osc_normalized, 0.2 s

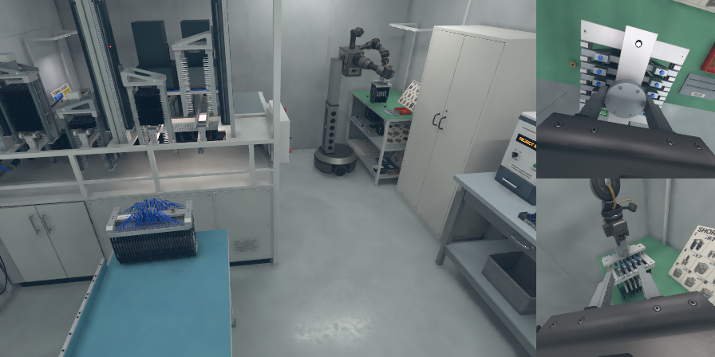R 439 -153 382, 30 91 -30, 95 -32 0, 42. L 498 79 291, 0 0 -100, 1 -100 0, 62. Base. Camera -1268 -3736 1252, 8 86 -51, 99 -10 -1

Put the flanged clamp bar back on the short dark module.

[0.000, 0.000, 0.000, 0.000, 0.000, 0.000, 0.24, 0.003, -0.001, -0.025, 0.000, 0.000, 0.000, 0.05, 0.000, 0.000, 0.000]
